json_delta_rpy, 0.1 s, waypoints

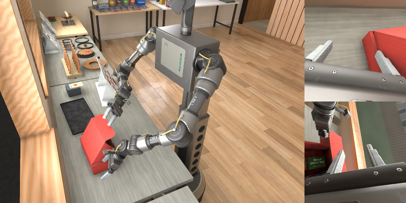R 547 -20 293, 78 56 -27, 34 -1 94, 56. L 650 126 93, 58 -30 -76, -43 -90 2, 109. Base. Camera 885 945 1125, -45 -68 -57, -84 54 3

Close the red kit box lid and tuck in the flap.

{"right": {"position": {"x": 2.0, "y": -0.5, "z": -2.1}, "rotation": {"roll": 0.0, "pitch": 0.1, "yaw": 0.0}}, "left": {"position": {"x": -0.3, "y": 0.4, "z": -5.5}, "rotation": {"roll": 1.0, "pitch": -0.2, "yaw": 0.2}, "grip": 1.00}, "base": {"forward": 0.9, "left": 0.0, "turn_left": 0.0}}
